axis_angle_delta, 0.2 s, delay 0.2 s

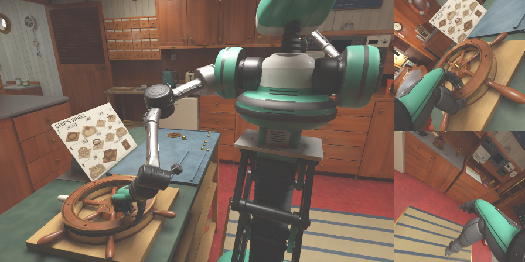R 595 14 471, 0 0 -100, 100 0 0, 96, tips 15 -12 123, 21 106 124, 4 106 125, -13 107 122, -28 104 102. L -441 354 86, 0 12 -99, -26 -96 -12, 28, tips 14 -26 124, 24 -69 125, 7 -70 126, -10 -41 58, -21 -38 54. Base. Camera -876 -69 558, 85 40 -34, 42 -91 -2

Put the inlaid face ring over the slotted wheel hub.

right position: 0.0 0.0 0.0
left position: 0.1 0.0 -0.7; rotation: -0.94 0.34 0.07 0.2; gripper: 1.4; thumb: 0.4 -3.0 -1.1; index: -0.3 1.6 -0.5; middle: -0.2 1.7 -0.8; ring: 0.0 0.0 -0.1; little: 0.1 0.0 0.0
base: 0.0 0.0 0.0
